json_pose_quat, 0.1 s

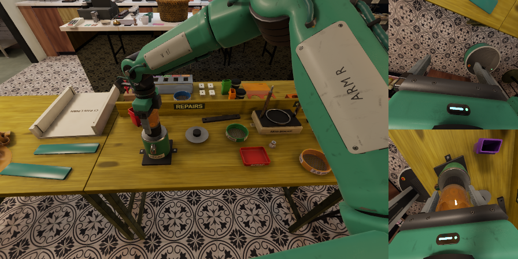R 610 62 167, -2 0 -100, 95 -32 -2, 75. L 379 571 274, 0 0 -100, 0 -100 0, 110. Base. Head -10 44. Camera 135 -11 577, 71 -13 -70, -17 -99 0
{"right": {"position": [0.610, 0.062, 0.167], "rotation": [0.007, -0.812, -0.584, 0.008], "gripper": 0.075}, "left": {"position": [0.379, 0.571, 0.274], "rotation": [0.001, 1.000, 0.000, -0.001], "gripper": 0.110}, "base": [0.000, 0.000, 0.000], "head": [-0.173, 0.768]}

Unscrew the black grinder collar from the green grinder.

{"right": {"position": [0.610, 0.063, 0.156], "rotation": [0.007, -0.823, -0.567, 0.008]}, "left": {"position": [0.379, 0.570, 0.274]}, "head": [-0.171, 0.768]}
